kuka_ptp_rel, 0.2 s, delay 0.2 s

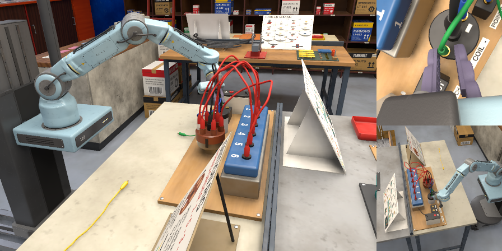R joints -15 55 16 70 -87 78 91, 726 147 129, 41 -57 -72, -82 -58 0, 18. Torso joints 437. Base. Camera 943 -998 575, -27 86 -43, 96 29 -3

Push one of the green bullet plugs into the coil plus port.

PTP_REL {A1 -0.67, A2 -0.47, A3 -0.06, A4 -0.14, A5 0.28, A6 0.83, A7 -0.49}
